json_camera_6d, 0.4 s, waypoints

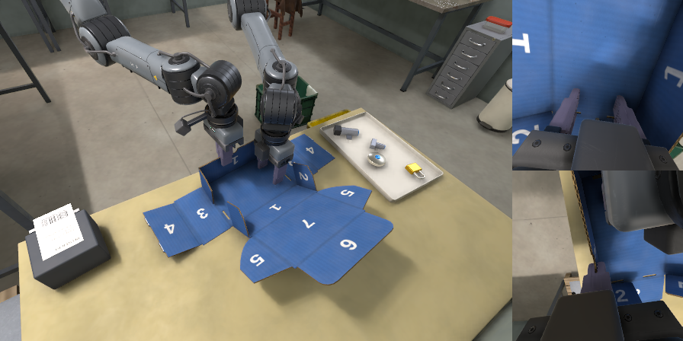R -78 -30 668, -4 66 75, 61 61 -51, 2. L 38 1 711, -4 65 76, -59 -63 50, 56. Base. Camera 555, 4 -65 -76
{"right": {"position": [-0.078, -0.030, 0.668], "rotation": [0.795, -0.438, 0.419, 0.605, 0.614, -0.506], "gripper": 0.002}, "left": {"position": [0.038, 0.001, 0.711], "rotation": [-0.803, 0.431, -0.412, -0.594, -0.629, 0.501], "gripper": 0.056}, "base": [0.000, 0.000, 0.000]}

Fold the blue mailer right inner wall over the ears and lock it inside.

{"right": {"position": [-0.079, -0.029, 0.671], "rotation": [0.802, -0.432, 0.411, 0.596, 0.618, -0.513], "gripper": 0.000}, "left": {"position": [0.038, -0.006, 0.706], "rotation": [-0.805, 0.428, -0.411, -0.592, -0.633, 0.499], "gripper": 0.056}, "base": [0.000, 0.000, 0.000]}
